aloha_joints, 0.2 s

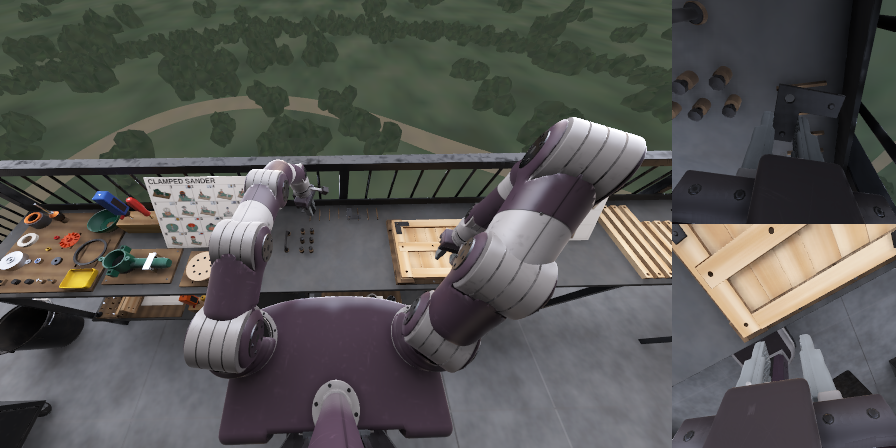R joints 36 23 19 124 0 13 -17, 302 -367 195, 1 -1 -100, -34 -94 0, 34. L joints -7 69 17 49 12 44 71, 584 92 76, 0 -14 -99, 95 -30 5, 23. Torso joints 788. Base. Camera 12 -3 870, 53 -1 -85, -3 -100 0
[-0.124, 1.207, 0.294, 0.852, 0.201, 0.776, 1.238, 0.24, 0.636, 0.403, 0.326, 2.162, 0.005, 0.235, -0.296, 0.36, 0.788, 0.000, 0.000, 0.000]

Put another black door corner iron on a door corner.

[-0.144, 1.194, 0.306, 0.852, 0.178, 0.774, 0.940, 0.00, 0.637, 0.402, 0.326, 2.163, 0.006, 0.234, -0.298, 0.36, 0.789, 0.000, 0.000, 0.000]
